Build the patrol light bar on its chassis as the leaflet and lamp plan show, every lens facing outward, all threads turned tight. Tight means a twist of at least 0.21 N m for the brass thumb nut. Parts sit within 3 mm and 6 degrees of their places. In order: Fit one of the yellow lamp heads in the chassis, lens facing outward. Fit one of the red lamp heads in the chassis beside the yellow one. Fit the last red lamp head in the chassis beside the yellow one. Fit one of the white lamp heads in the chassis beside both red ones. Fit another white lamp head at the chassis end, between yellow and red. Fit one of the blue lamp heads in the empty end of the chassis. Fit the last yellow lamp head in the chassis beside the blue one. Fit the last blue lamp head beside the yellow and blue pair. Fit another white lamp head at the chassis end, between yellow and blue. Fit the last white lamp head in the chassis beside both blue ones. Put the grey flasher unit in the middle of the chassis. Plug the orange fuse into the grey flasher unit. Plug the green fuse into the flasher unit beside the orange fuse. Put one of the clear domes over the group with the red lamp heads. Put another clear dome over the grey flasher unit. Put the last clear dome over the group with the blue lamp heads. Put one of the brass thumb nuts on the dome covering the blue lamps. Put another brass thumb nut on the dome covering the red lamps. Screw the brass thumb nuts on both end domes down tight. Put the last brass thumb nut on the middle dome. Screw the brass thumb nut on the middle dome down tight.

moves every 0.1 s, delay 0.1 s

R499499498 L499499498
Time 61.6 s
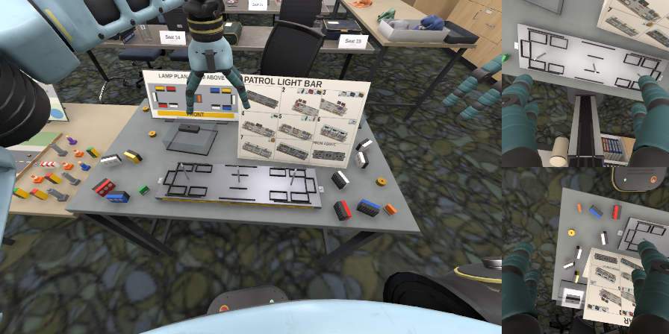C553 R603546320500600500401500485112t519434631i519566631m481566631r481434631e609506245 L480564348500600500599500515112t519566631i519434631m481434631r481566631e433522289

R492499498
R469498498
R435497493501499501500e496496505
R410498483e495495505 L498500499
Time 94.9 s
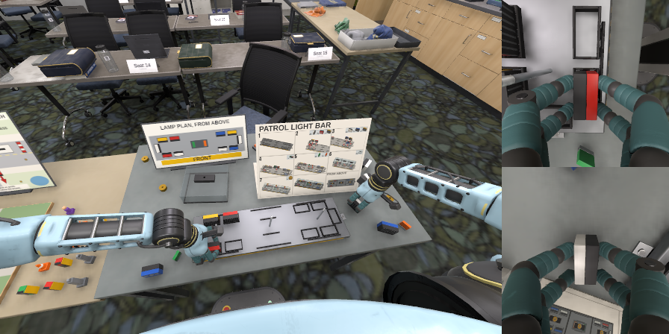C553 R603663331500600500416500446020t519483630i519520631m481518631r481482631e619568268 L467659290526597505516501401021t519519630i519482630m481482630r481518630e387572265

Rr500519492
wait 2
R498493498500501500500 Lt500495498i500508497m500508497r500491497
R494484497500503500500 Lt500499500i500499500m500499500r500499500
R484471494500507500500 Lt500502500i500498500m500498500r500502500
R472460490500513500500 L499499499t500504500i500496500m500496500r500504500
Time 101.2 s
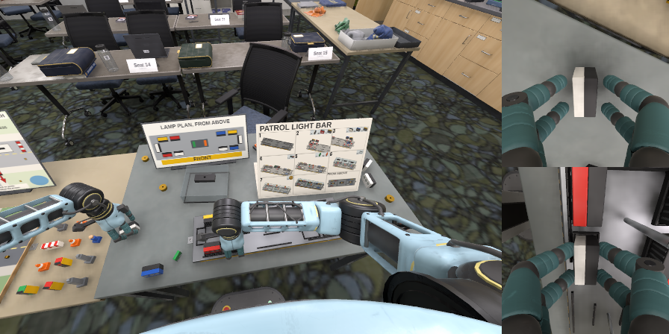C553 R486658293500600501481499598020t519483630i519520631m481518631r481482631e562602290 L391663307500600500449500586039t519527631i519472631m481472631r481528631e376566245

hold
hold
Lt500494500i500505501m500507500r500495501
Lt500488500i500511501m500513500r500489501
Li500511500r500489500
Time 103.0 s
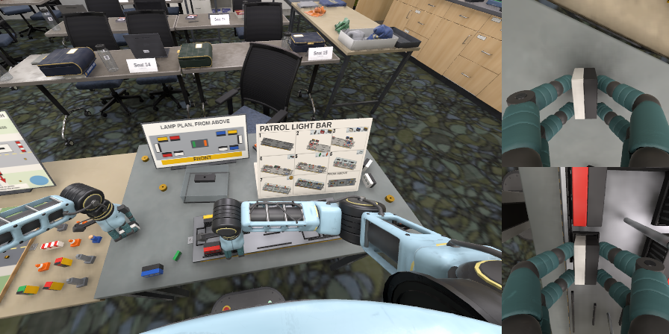C553 R486657293500600501481499598020t519483630i519520631m481518631r481482631e563602290 L391663307500600500449500586021t519517630i519481631m481482631r481519631e376566245

R501501499t500498500i500502500m500502500r500498500 L529475496500524501500
R502500499t500496500i500504500m500504500r500496500 L544467495500537501500
R502493499t500492500i500508500m500508500r500492500 L560462493499550500500
R505483500500501500500t500479500i500521499m500521499r500480499 L571463492499559500500
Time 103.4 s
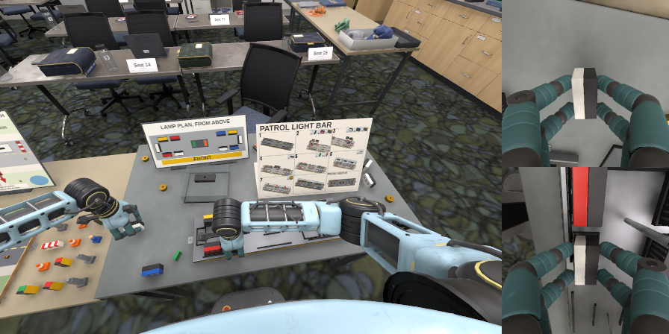C553 R486657293500600501481499598027t519480631i519523631m481522631r481479631e563602290 L401655306500600501476499597021t519517630i519481631m481482631r481519631e376564244

R514470501500502499500t500480500i500518500m500519500r500481500 L577470491499566500500
R526461502499503499500t500486500 L581479491499569500500e512504533
R545457505499504498500i500505500 L582491491499570500500e518508542
R561458507499506497500e550475510 L582501490499569499500e525511548
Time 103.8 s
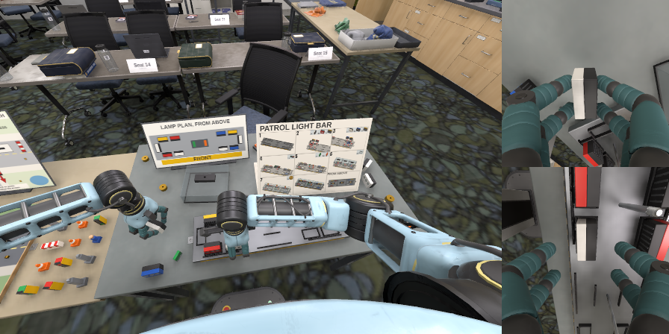C553 R491648293500600500484500599065t519459631i519541631m481540631r481460631e566601291 L426646304499600500548500588021t519517630i519481631m481482631r481519631e377564249

R573461508499507495500e561464509 L577511490499565499500
R579463508499508494500e567455505 L569516491500559499500
R581464508498508494500e569454493 L553516493500545499500
R581465508498509495500e570454480 L537514494500531499500
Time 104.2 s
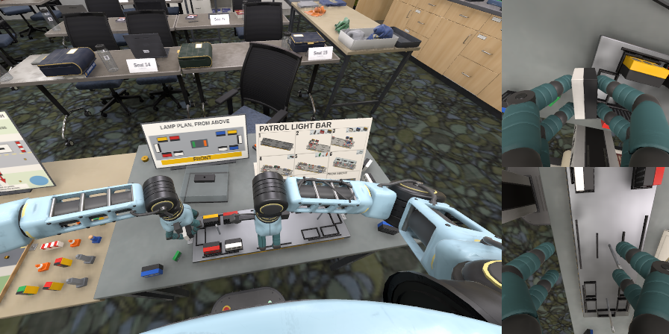C553 R514635296504600500491501600066t519459631i519541631m481541631r481459631e584591293 L450649301499600499595501533021t519517630i519481631m481482631r481519631e386568265

R581465508498509494500e566452471 L520508496500517499500
R581467508499509494500 L509504497
R580474508499509494500
R580484508499508494500
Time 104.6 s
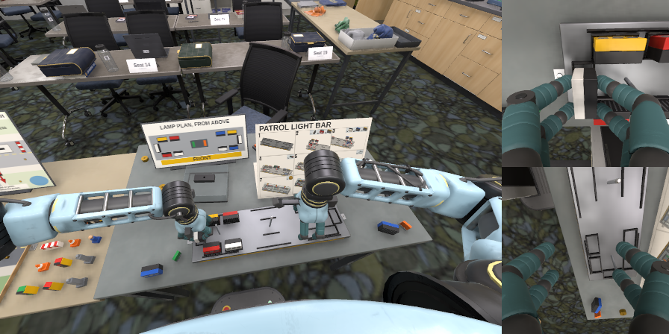C553 R540624299509600498502502600067t519459631i519541631m481542631r481459631e607575285 L457652300499600499599501512021t519517630i519481631m481482631r481519631e391571271

R580500508499508494500
R580515508499508494500
R579527508500509495500
R579533509500509495500
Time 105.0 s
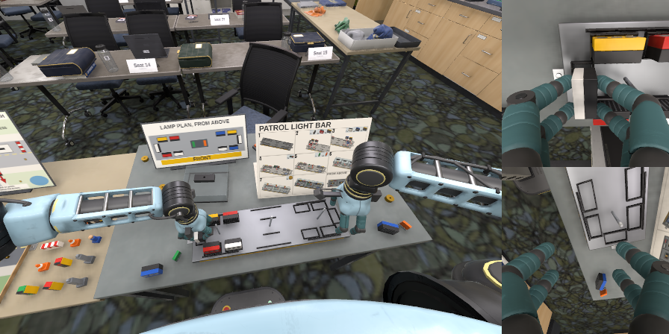C553 R567624302514599495511503599067t519459631i519541631m481541631r481459631e622558267 L457652300500600499599500512021t519517630i519481631m481482631r481519631e391571271

R579536508501508495500
R579537508501508494500
R579538508501508494500
R578539508501507494500
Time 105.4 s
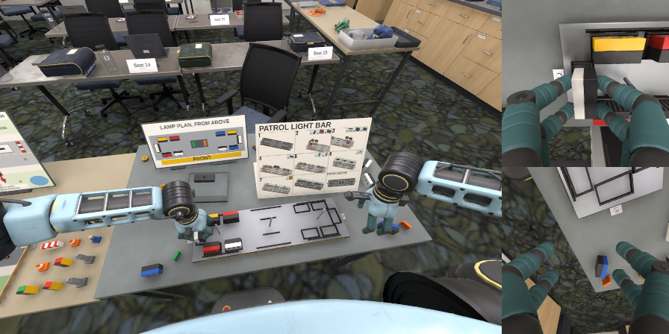C553 R593637305519598493521503598067t519459631i519541631m481542631r481459631e625548256 L457652300500600499599500512021t519517630i519481631m481482631r481519631e391571271

R573539507501507495500
R564538506501506495500
R548532504501505496500
R532524502
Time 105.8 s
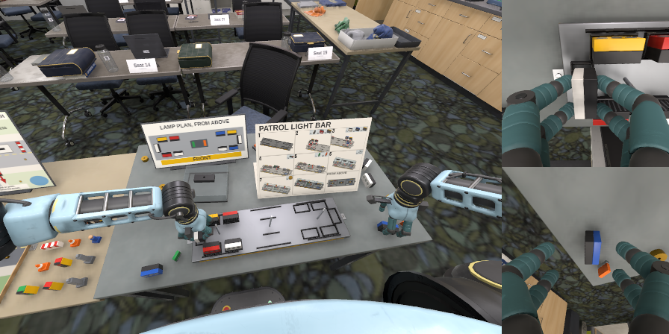C553 R617650308523597492529501596067t519459631i519541631m481542631r481459631e624548256 L456652300500600499599500512021t519517630i519481631m481482631r481519631e391571271

R517514501
hold
hold
hold
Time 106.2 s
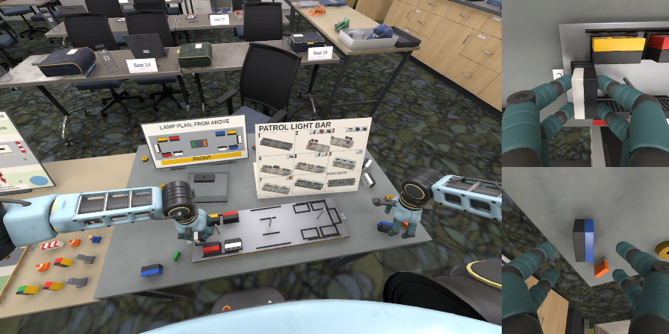C553 R623655309524597492530501595067t519459631i519541631m481542631r481459631e624551257 L456652300500600499599500512021t519517630i519481631m481482631r481519631e391571271

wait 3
R497499499 L498500499
hold
R497498499
hold
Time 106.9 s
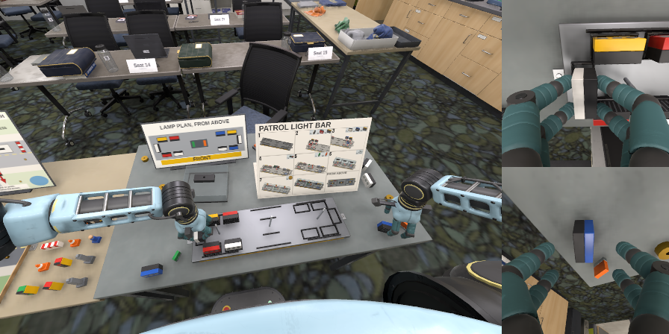C553 R623655309524597492530500595067t519459631i519541631m481542631r481459631e624551257 L456653300500600499599500512021t519517630i519481631m481482631r481519631e391571271

hold
L499500499
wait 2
L498501498
L498503498
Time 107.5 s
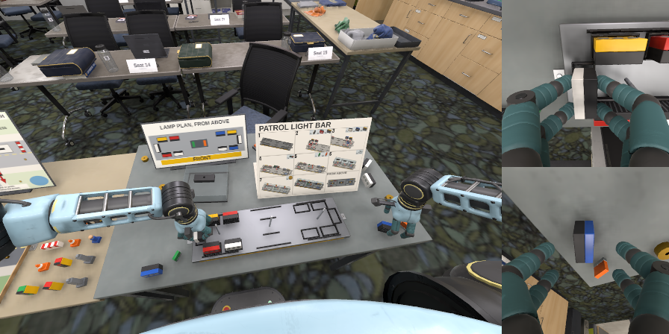C553 R623654309524597492530500595067t519459631i519541631m481541631r481459631e624551257 L456653300500600499599500512021t519517630i519481631m481482631r481519631e391571271

L498506498
L498508499
L498510499
L499510499501501500500
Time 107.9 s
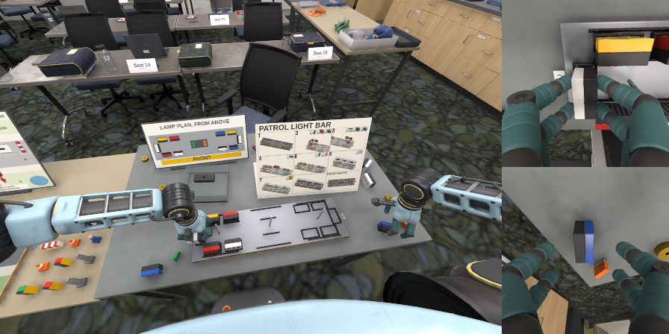C553 R623654309524597492530500595067t519459631i519541631m481541631r481459631e624551257 L456655300500600499599501512021t519517630i519481631m481482631r481519631e391572271

L499508499
L499506499
L499503499500500500500
hold
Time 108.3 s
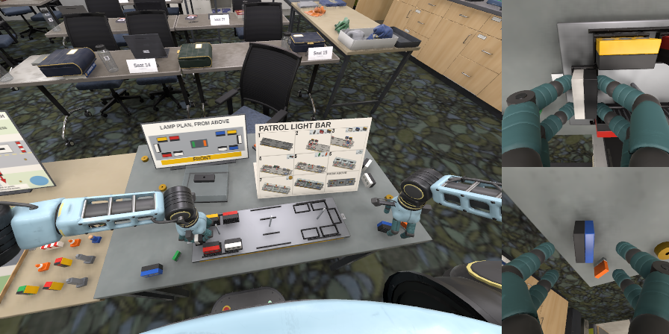C553 R623654309524597492530500595067t519459631i519541631m481542631r481459631e624551257 L456658300500600500599501511021t519517630i519481631m481482631r481519631e392573271

hold
R499504499t500504500i500496500m500497500r500503500
R499509498t500512500i500488500m500488500r500512500
R498516498t500512500i500488500
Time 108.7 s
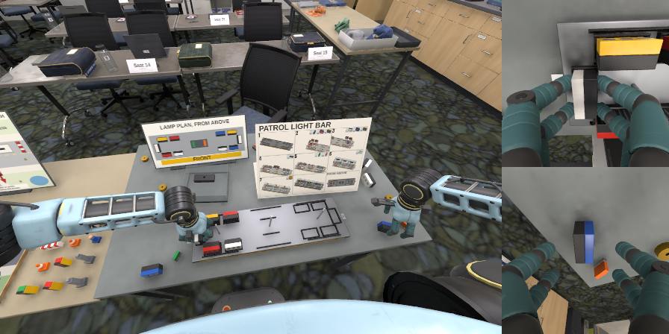C553 R623655309525597492530500595063t519461631i519540631m481540631r481460631e624551257 L456658300499600500599501511021t519517630i519481631m481482631r481519631e392573271

R498520498t500512500i500488500m500488500r500512500
R499520499t500512500i500488500m500488500r500512500
R499516498t500512500i500488500m500488500r500512500
R499510499t500510500i500488500m500488500r500512500
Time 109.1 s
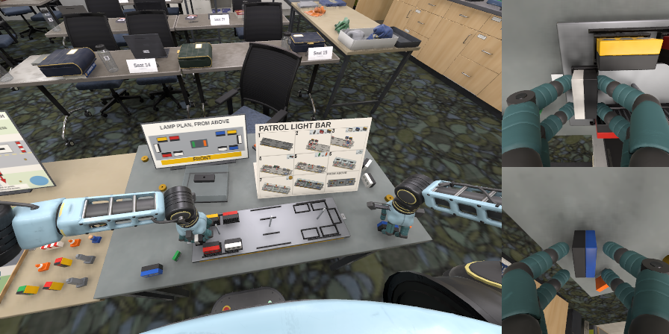C553 R622662309524597492530500595032t519477631i519525631m481526631r481475631e624555259 L456658300499600500599501511021t519517630i519481631m481482631r481519631e392573271

Rt500504499i500494499m500494499r500506499
R499501499t500507497i500488496m500489496r500511496
Rt500512495i500481492m500483492r500518492
Rt500512495i500481492m500482492r500518492
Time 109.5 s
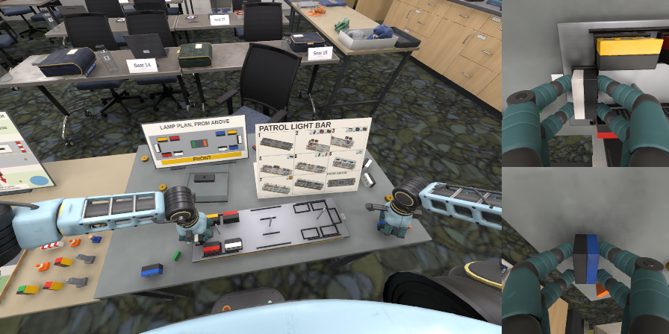C553 R622663309525597492530500595021t519482631i519520631m481519631r481481631e624557260 L456658300500600500599501512021t519517630i519481631m481482631r481519631e392573271

Rm500483493
Rr500517493
Rt500511496
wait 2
R496495499499494501500 Lt500494498i500509497m500510497r500491497
R492489499497486503500 Lt500501500i500501500m500501500r500501500
R485480498494472506500 Lt500502500i500498500m500498500r500502500
R478473498492459509500 L499499499t500504500i500496500m500496500r500504500
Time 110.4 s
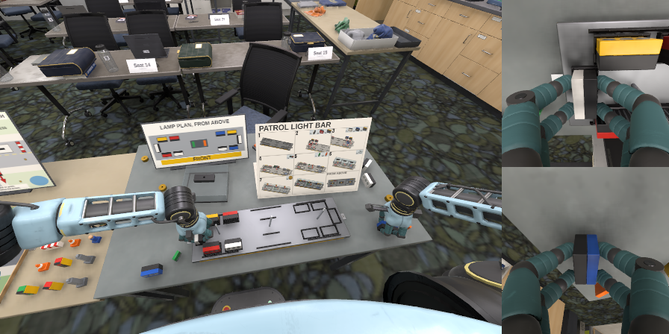C553 R621662309524597492525502597020t519483630i519519631m481519630r481482630e624556260 L456658300499600500599501511022t519518630i519480631m481481631r481520631e392573271

R472470497490447511500 L499492499t500508500i500492500m500491500r500507500
R468471497490439513500 L499482499r500507500
R466474497491435514500 L499468499i500496500r500504500
R466477497492433514500 L500459499m500498500
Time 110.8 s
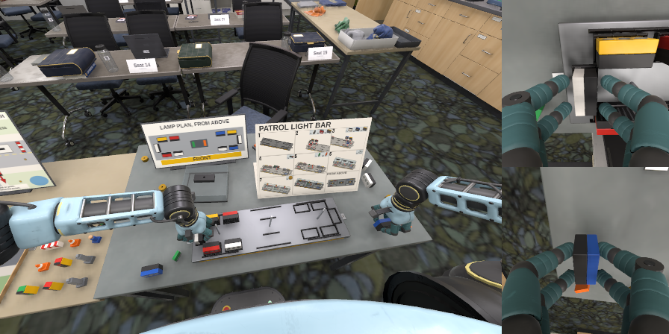C553 R613654308517598493471511595020t519483630i519519631m481519630r481482630e624550257 L455656300499600500599501512036t519526631i519474631m481474631r481526631e391572270

R466480497494432514500 L499459499
R465482497496432514500 L499467499
R465485497498432513500 L499479499
R465489498500432513500
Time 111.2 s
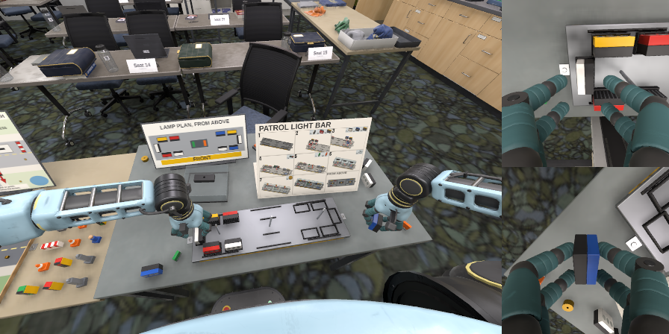C553 R602647308505600494411508546020t519483630i519519631m481518630r481482630e625546255 L456643300500600500599500512039t519527631i519472631m481472631r481527631e389567270

R465496498502432513500
R465501497503433513500
R465505497505433513500
R466506497507433513500
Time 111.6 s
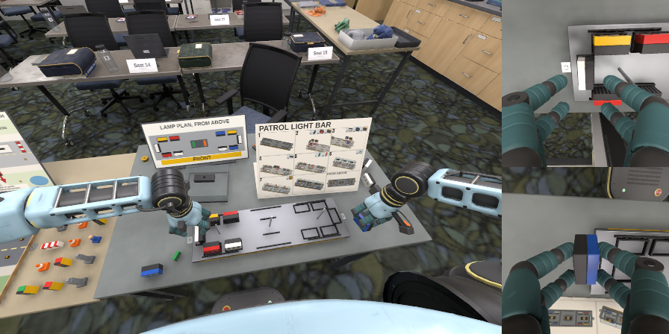C553 R590645307495600495405493470020t519483630i519519631m481518630r481482630e625546255 L456640300500600500599501512039t519527631i519472631m481472631r481527631e388566270

R466508497509433513500
R466509497511434513500
R468512497512437512500
R470514497512443511500
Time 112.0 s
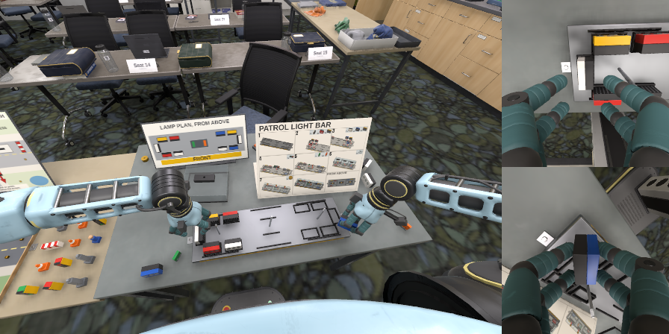C553 R579648307484599495454488412020t519483630i519519631m481518630r481482630e624550258 L456640300499600500599501512039t519527631i519472631m481472631r481527631e388566270

R477513498511455509500
R484511498508468506500
R490506498505482503500
hold
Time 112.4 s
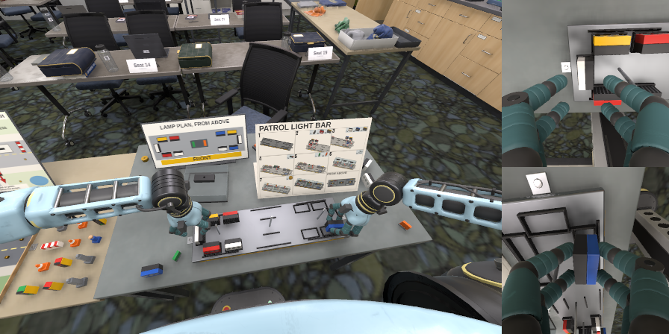C553 R570652306475597495510497400020t519483630i519519631m481518630r481482630e624555260 L456640300500600500599501511039t519527631i519472631m481472631r481527631e388566270

hold
hold
hold
R500501499
R501503499
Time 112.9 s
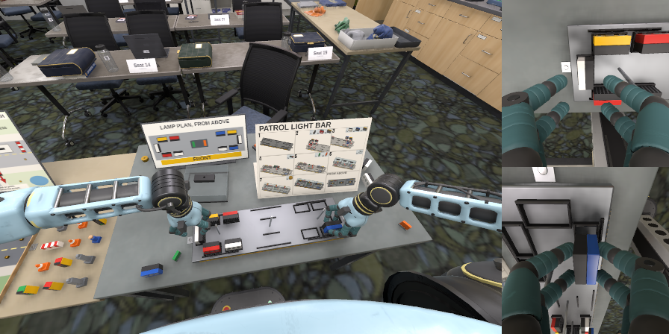C553 R569653306475597495517500401020t519483630i519519631m481518630r481482630e624556260 L456640300500600500599501512039t519527631i519472631m481472631r481527631e388566270

R501505499
R501507499
R501509499501501500500
R501510499
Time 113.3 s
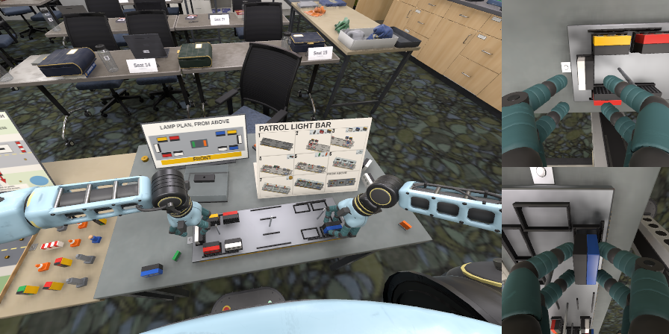C553 R569655306475597495517499401020t519483630i519519631m481518630r481482630e623557261 L456640300500600500599501512039t519527631i519472631m481472631r481527631e388566270

R500508498
R500507499
R499504499
hold
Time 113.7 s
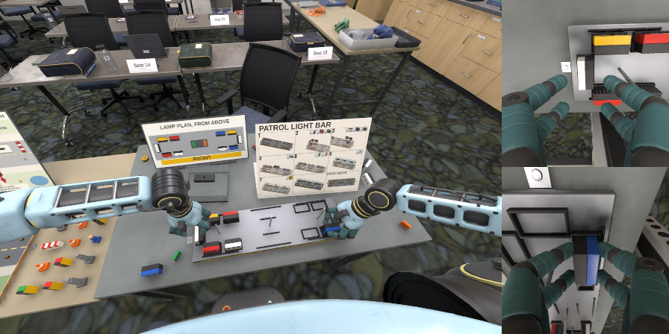C553 R570658306475597496516500401020t519483630i519519631m481519630r481482630e623558261 L456640300500600500599501512039t519527631i519472631m481472631r481527631e388566270

hold
Rt500508498i500485495m500487496r500513496 L500490499
Rt500503500i500495499m500496499r500504499 L500478499
Rt500499500i500501500m500501500r500499500 L500457499
